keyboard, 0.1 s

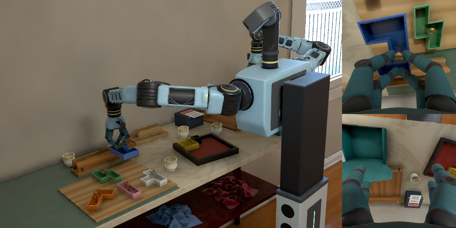R 387 572 2001, 0 100 0, -72 0 -69, 112, tips 19 -66 131, 19 66 131, -19 66 131, -19 -66 131. L -275 737 1677, -1 100 0, -87 0 -50, 8, tips 19 12 130, 19 -13 130, -19 -5 131, -19 5 130. Base. Camera 872, -2 34 94, 100 6 0

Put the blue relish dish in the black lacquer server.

L> d9 w4 e4 x8
